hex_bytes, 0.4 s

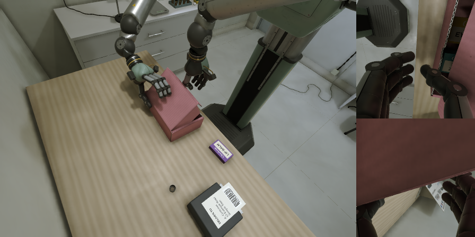R -37 516 442, 56 46 -69, 56 -82 -9, 89, tips 0 -54 145, 23 55 147, 0 52 147, -23 52 146. L 119 509 528, 11 99 9, -83 14 -54, 10, tips 0 17 146, 23 -11 147, 0 -11 147, -23 -11 147. Base. Camera 625, 8 82 56, 100 -10 0

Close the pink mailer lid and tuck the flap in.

8377EE82E8D38816EFA058008F77E58007697FD80076D7F980077280080481F8C5845811804F0C8007CD7ED800800800800800800800800800800800800
